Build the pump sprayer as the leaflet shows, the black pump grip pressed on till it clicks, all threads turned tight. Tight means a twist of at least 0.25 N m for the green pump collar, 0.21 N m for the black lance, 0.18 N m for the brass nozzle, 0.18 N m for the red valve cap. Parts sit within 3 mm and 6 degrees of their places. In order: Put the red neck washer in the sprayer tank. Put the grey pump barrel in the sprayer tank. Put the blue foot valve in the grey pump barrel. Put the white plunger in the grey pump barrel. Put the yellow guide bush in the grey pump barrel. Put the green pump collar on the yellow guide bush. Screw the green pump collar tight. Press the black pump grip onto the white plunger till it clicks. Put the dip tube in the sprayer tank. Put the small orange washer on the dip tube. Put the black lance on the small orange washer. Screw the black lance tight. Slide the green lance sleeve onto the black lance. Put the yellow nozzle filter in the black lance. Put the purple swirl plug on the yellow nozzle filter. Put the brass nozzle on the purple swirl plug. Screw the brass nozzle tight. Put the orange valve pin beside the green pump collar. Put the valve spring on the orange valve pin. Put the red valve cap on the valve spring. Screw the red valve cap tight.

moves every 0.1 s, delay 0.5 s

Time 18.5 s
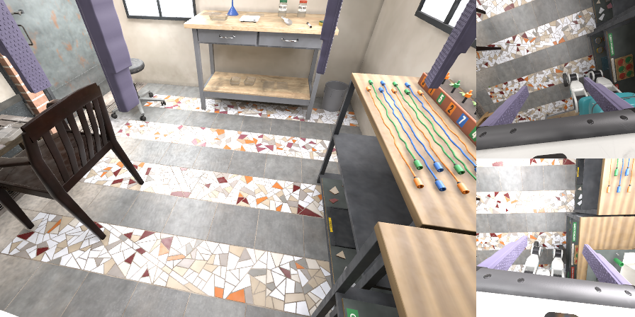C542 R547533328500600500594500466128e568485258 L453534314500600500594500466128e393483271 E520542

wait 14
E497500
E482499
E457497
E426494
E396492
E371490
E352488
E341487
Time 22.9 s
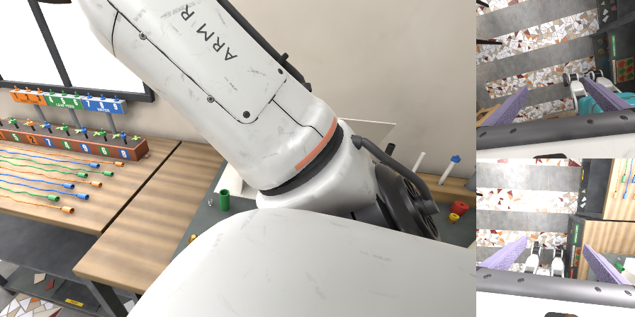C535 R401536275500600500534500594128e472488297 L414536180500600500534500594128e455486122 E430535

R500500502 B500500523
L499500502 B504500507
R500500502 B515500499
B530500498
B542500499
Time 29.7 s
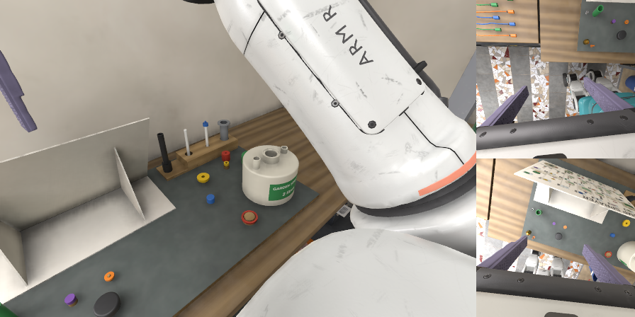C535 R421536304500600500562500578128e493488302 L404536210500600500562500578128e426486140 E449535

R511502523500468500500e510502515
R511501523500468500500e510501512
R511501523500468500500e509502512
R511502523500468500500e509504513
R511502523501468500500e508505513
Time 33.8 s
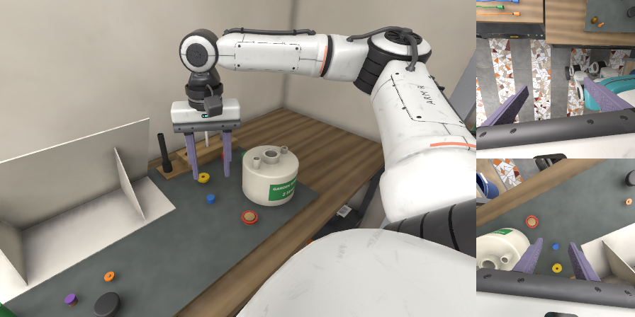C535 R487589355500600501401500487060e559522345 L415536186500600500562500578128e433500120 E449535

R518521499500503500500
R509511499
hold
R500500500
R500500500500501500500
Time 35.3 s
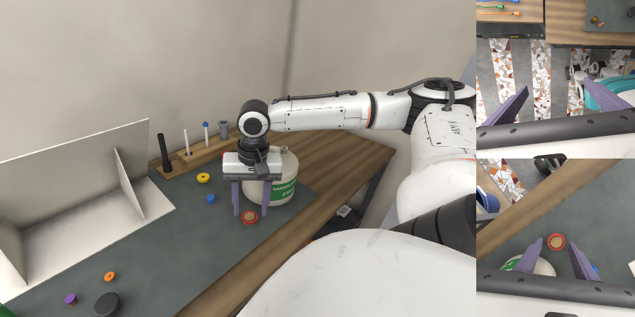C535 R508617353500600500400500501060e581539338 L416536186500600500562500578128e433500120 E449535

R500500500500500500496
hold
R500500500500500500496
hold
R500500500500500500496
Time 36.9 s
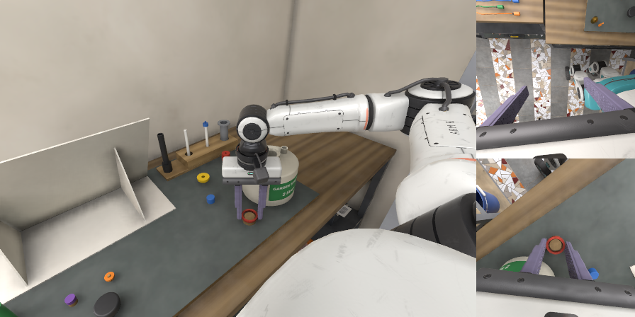C535 R508618352500600500400500500043e580539339 L416536186500600500562500578128e433500120 E449535

R508458526500528499500
R508471528500531500500
R508483529500532500500
R509493529500531500500
R508498527501529499500
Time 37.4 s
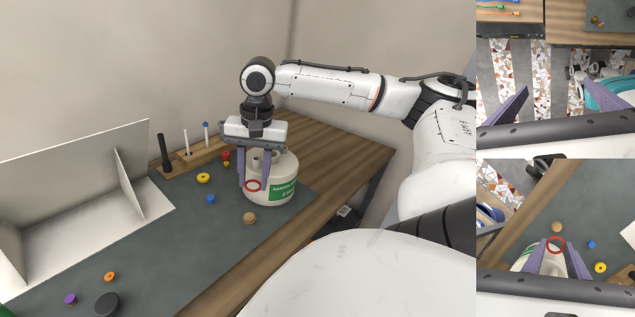C535 R510595360500600500404500528043e581537338 L416536186500600500562500578128e433500120 E449535

R506503520501522499500
R504506513501514500500
R502505507500507500500
hold
hold
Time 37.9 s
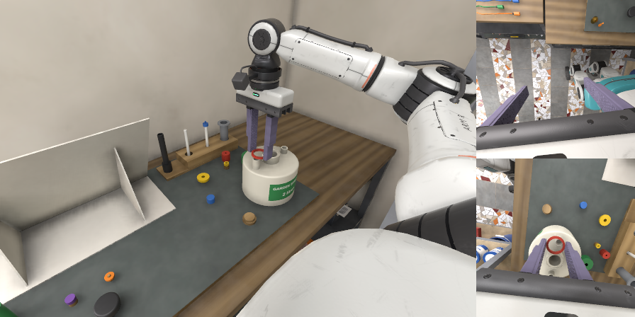C535 R515584376500600499439501579043e577534340 L416536186500600500562500578128e433500120 E449535

R500500499501500500500
hold
hold
R506501504
R513502508
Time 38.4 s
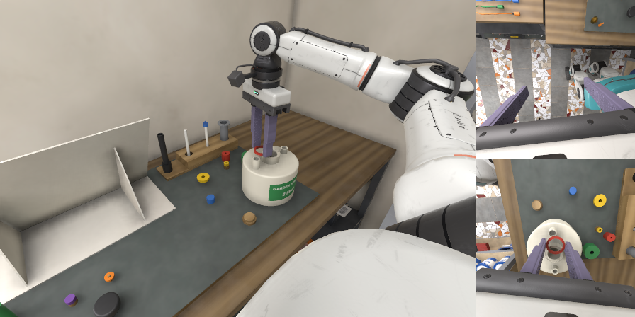C535 R516585380500600499451501587043e577534340 L416536186500600500562500578128e433500120 E449535

R516502510
R515503509 L500500500
R510504506
R505505503
R501505501
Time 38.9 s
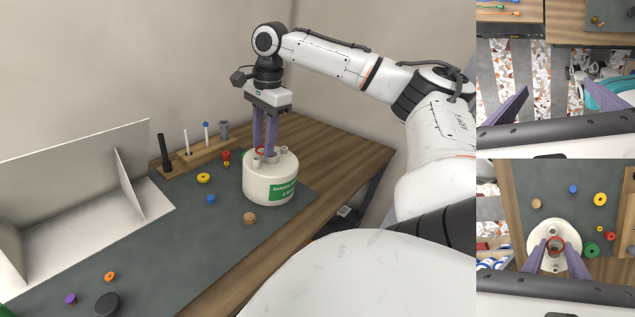C535 R518586381500600500451500587043e578535340 L416536186500600500562500578128e433500120 E449535

R500506500
R500506499
R500505499
R500503500
hold
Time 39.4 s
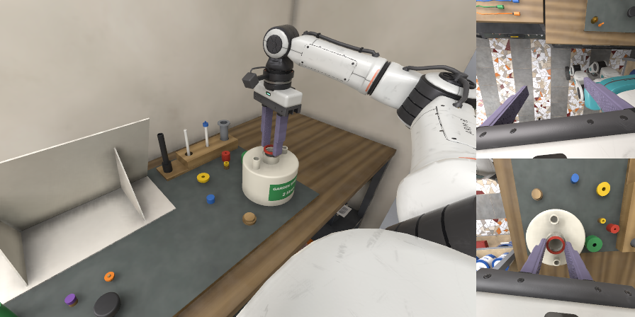C535 R523588384500600500451500587043e580536339 L416536186500600500562500578128e433500120 E449535

hold
hold
R500500500500500500510
R500500500500500500508
hold
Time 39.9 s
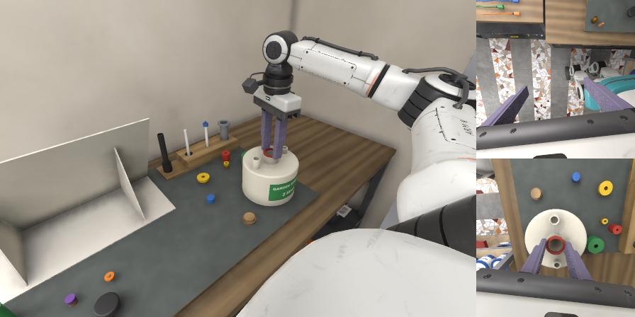C535 R523590384501600500451500587043e581537338 L416536186500600500562500578128e433500120 E449535

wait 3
R499495501499501500500
R498486503499503501500
R492485511499509503500e491489503
R484492522498519506500
R478497531498527508500
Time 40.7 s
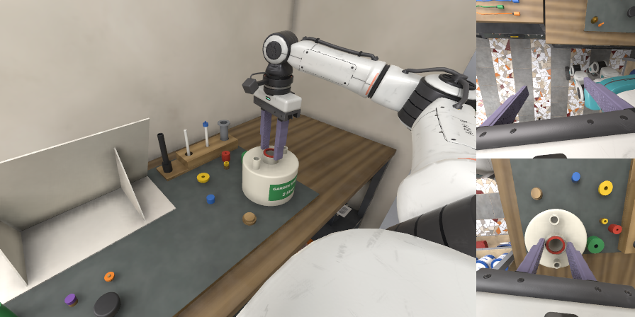C535 R523590384500600500451500587051e581537338 L416536186500600500562500578128e433500120 E449535

R477502535498530508500
R476502537499530509512
R475502537501530510500
R476503537502531510500
R476504538503531509500
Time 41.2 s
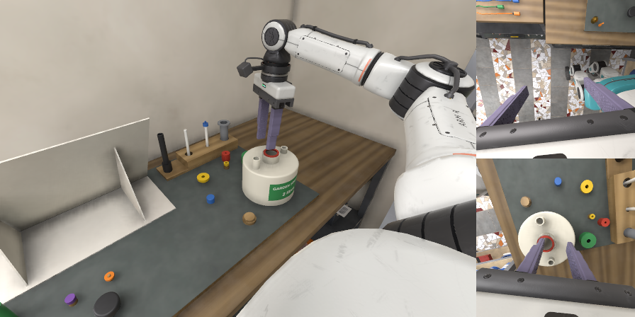C535 R518585391494600498470500595051e576533340 L416536186500600500562500578128e433500120 E449535

R477505539504530509500
R477504540505530509500e481498504
R478504540506531508500
R478503540507531507500
R479504539508530507500
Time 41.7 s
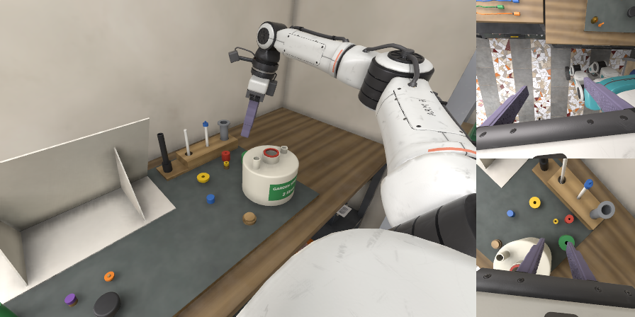C535 R504587413476597507532501595063e561529346 L415536186500600500562500578128e433500120 E449535

R481504537508528506500
R485503532507524504500
R488502524506518502500
R493501514504511501500
R497500506
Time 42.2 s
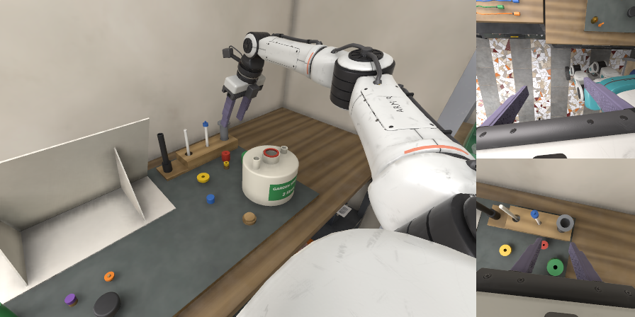C535 R493588432473592529575501567063e551529348 L416536186500600500562500578128e433500120 E449535

R500501502501501500500
hold
R500500500
R500503500
R499509500
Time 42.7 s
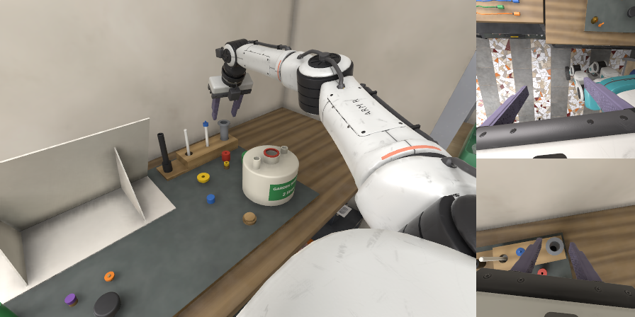C535 R487589445481587546593500538063e537531348 L416536186500600500562500578128e433500120 E449535

R499514500
R499514500
R500511500
R500508500
R500505499500500500497
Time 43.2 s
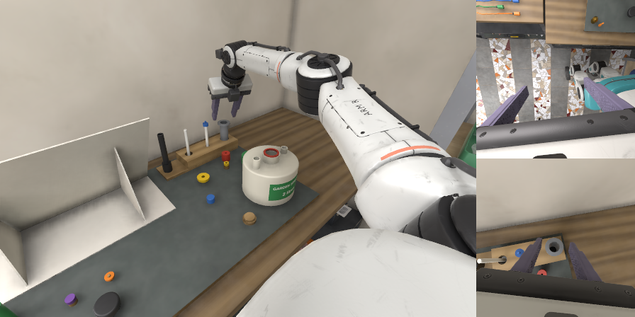C535 R487591445481587546593500538063e536531348 L416536186500600500562500578128e433500120 E449535

R500503499
hold
hold
R500500501500500500497
hold
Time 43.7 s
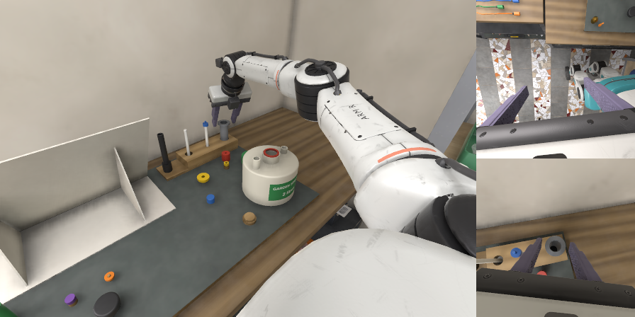C535 R486597445481587546593500538063e536534349 L416536186500600500562500578128e433500120 E449535

R500500500500500500497
hold
R500500500500500500497
hold
R500500500500500500497
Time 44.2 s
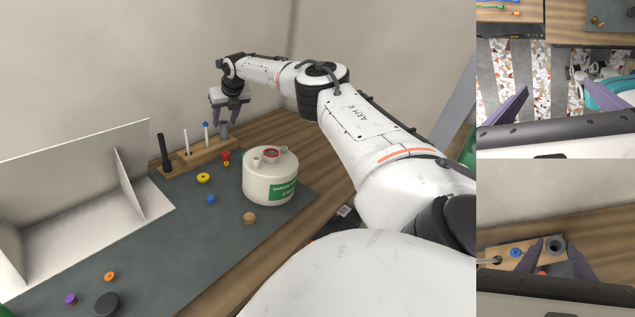C535 R486597445481587546593500538057e536535349 L416536186500600500562500578128e433500120 E449535

hold
R500500500500500500497
hold
R500500500500500500497
hold
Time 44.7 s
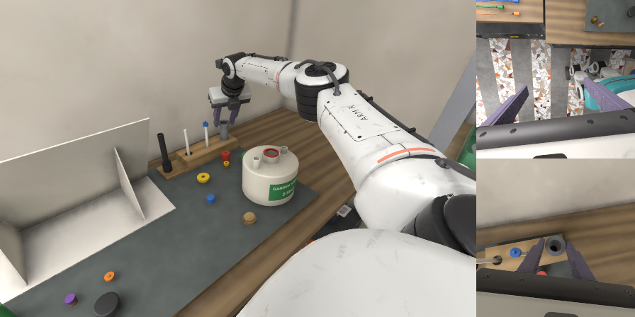C535 R486597445481587546593500538048e536535349 L416536186500600500562500578128e433500120 E449535

R500495500
R500486500
R500479499e500489499
R499477499e499488498
R502479496e507487498
R507481489500498500500
R514482479500496500500
R520482468500494500500
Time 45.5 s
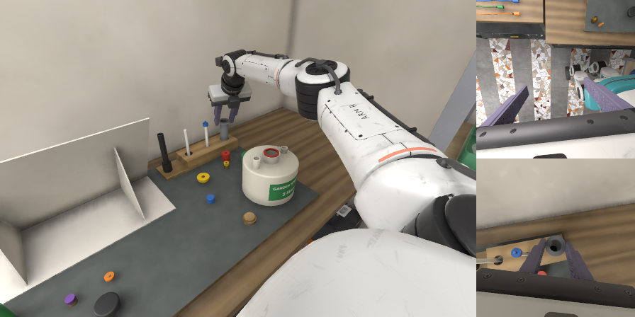C535 R486595445481587546593500538046e536534349 L416536186500600500562500578128e433500120 E449535

R523482461500492500500
R525481456499491500500
R527480454499491500500
R527479454499491500500
R527479454499491500500
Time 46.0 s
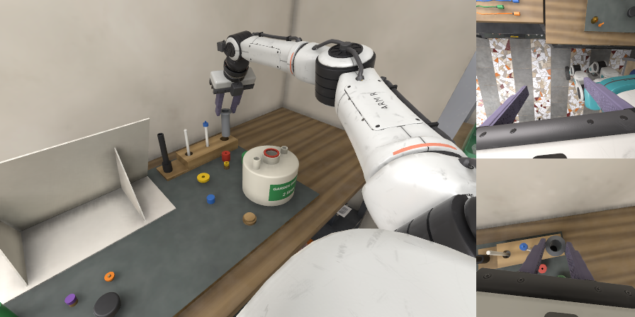C535 R489583440480586546591500540046e546527348 L416536186500600500562500578128e433500120 E449535

R527479454499491500500
R527480454499490500500
R527482455499491500500
R524485460499492499500e515524487
R519491468499493499500
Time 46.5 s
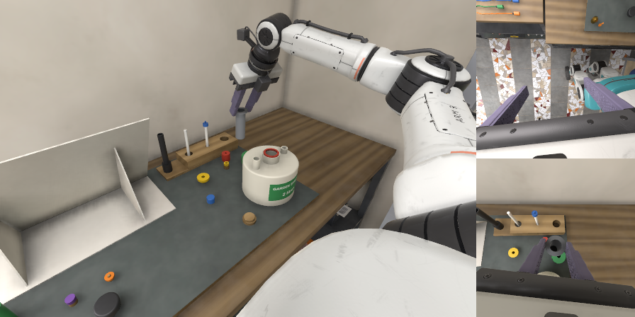C535 R503573417473586543584500554046e577532340 L416536186500600500562500578128e433500120 E449535

R512497479
R506500490498498500500
hold
hold
R500500500500500499500
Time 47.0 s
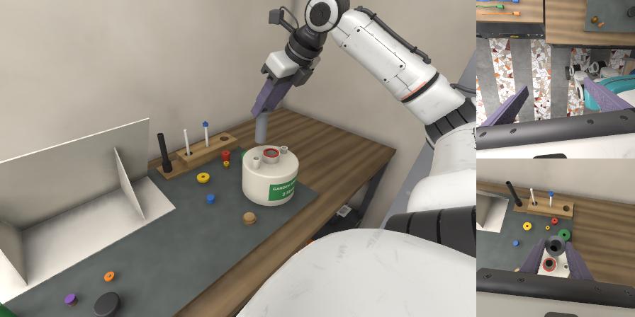C535 R517562393466586538574499567046e591545331 L415536186500600500562500578128e433500120 E449535

hold
R502500499
R507502495
R509504493
R506505496
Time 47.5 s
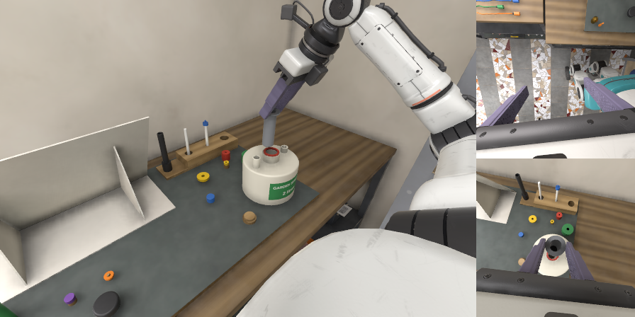C535 R520561387464586536571500570046e593548329 L416535186500600500562500578128e433500120 E449535

R502506499
R500506500
R500505500
R500505500
R500506500
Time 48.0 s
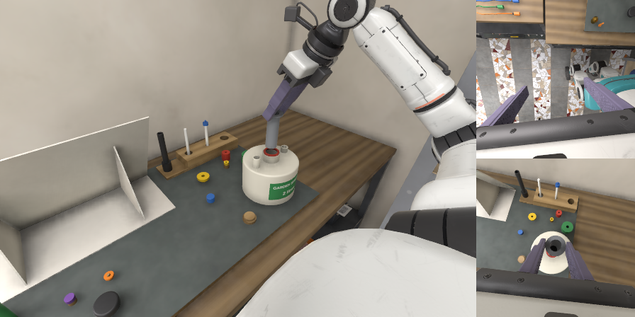C535 R523562385465587536571500570046e594550328 L416535186500600500562500578128e433500120 E449535

R500506500
R500505500e499506499
hold
hold
hold
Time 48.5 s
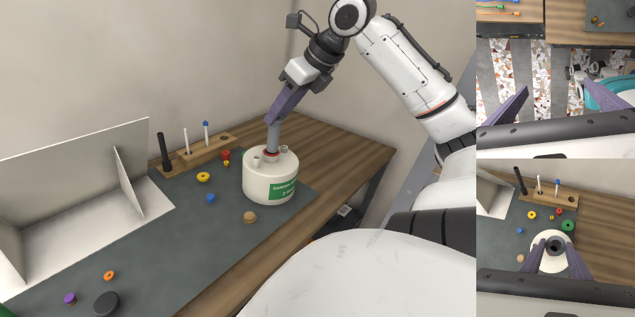C535 R523565385465587536571500570046e595552326 L416536186500600500562500578128e433500120 E449535

hold
R500508500497500497500
R500516500493500493500
R500520500492500492500
R501520499492500492500
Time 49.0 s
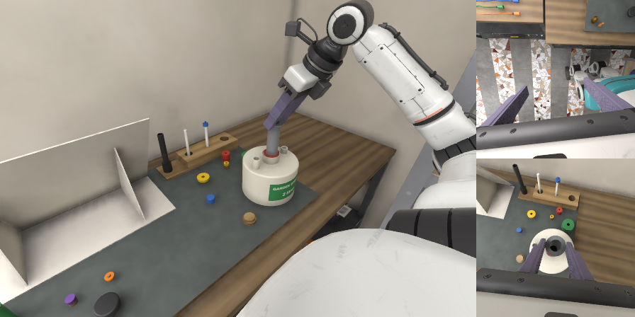C535 R523568385465587536571500570046e595554326 L416536186500600500562500578128e433500120 E449535

R501519499492500492500
R500519500492500491500
R500519500492500491500
R501519500492500492500
R501519500492500492500
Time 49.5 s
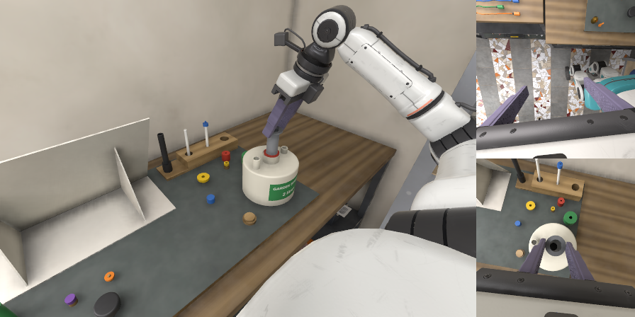C535 R523574385473592527571500570046e594550328 L416536186500600500562500578128e433500120 E449535

R501518500493500492500
R501513500496500495500
R500507500499500499508
R500503501500500500500
hold
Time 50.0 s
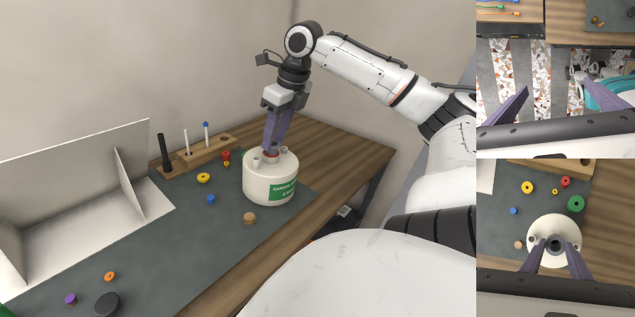C535 R523585385488599512571500570046e589542333 L416536186500600500562500578128e433500120 E449535

R500500500
R500498500
R500489500
R497482498500499500500
R482485493499496499500
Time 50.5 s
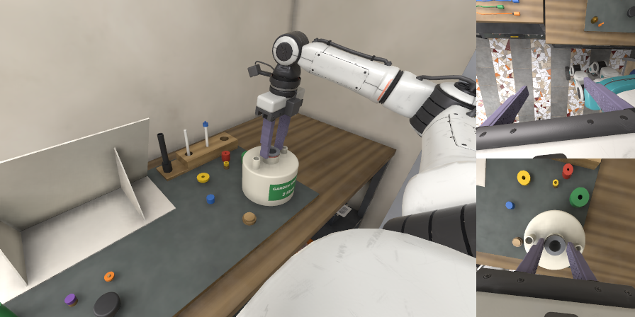C535 R523590385494600506571500570054e585539336 L416536186500600500562500578128e433500120 E449535

R465494489499491498500
R455503485498488498500
R453510483498488498497e470478512
R455519484498489498500
R458525486499489499500
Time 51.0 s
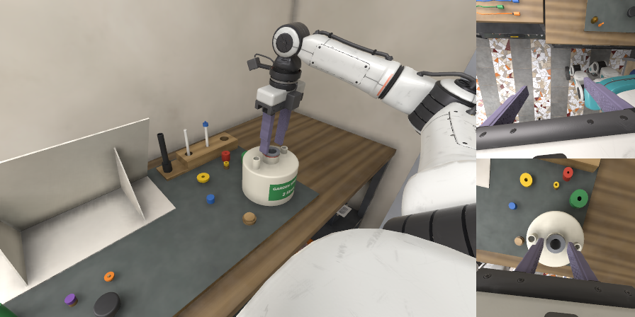C535 R522585384494600506570500571054e584538336 L415536186500600500562500578128e433500120 E449535

R463534487499490499500
R467539489499491499500
R472540490499493500497
R475538492499494500500e474504506
R481530494500495500497e479502504
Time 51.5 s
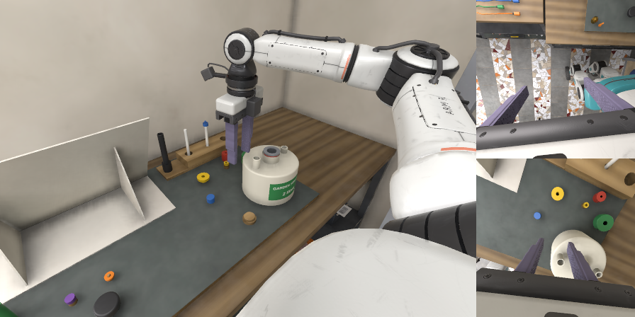C535 R496591375498600502552499585054e566526344 L416536186500600500562500578128e433500120 E449535

R487521496500496500500e486501502
R494511498500498500497
hold
R500500500500500501497
hold
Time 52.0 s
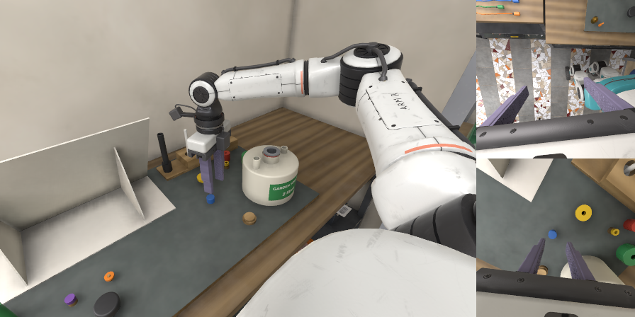C535 R482610370500600500541500591045e553527347 L416536186500600500562500578128e433500120 E449535

R500501500
R500507501500501500500
R500514501
R500515500
R501511500
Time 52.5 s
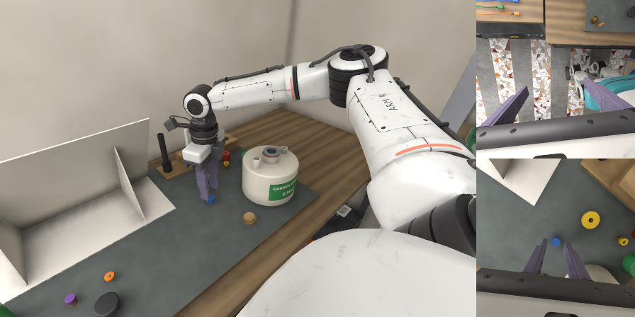C535 R480614370500600500539500592039e549528348 L416536186500600500562500578128e433500120 E449535

R500505500
hold
R500500500
R500500500500500500461
hold
